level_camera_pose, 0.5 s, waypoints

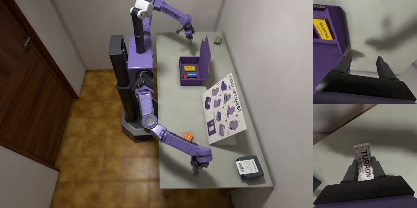R 233 1122 271, 0 100 0, -96 0 27, 39. L 293 1035 1304, 34 94 -5, 13 1 99, 71. Base. Camera 1193, -1 85 53, 100 1 0
R558780318500600500404500527039 L573759576534594495513501599071 B500500500

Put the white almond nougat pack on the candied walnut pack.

R567767358500600500411500545029 L573759576534594496512500599071
